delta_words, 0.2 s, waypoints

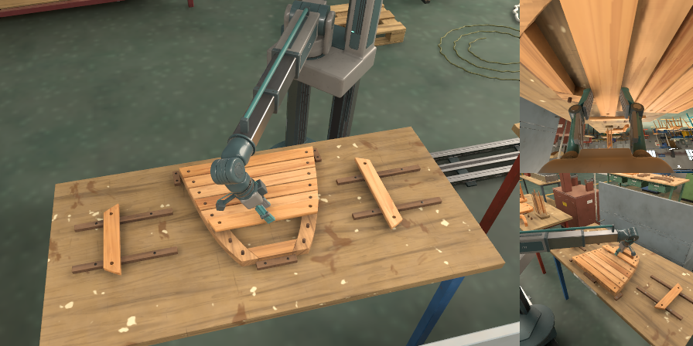R 20 1082 862, 47 88 11, -22 0 98, 45. Base. Camera 1156, 0 73 69, 100 0 0

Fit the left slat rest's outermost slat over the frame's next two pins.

R down 4 ccw 1 close 9 B500500500
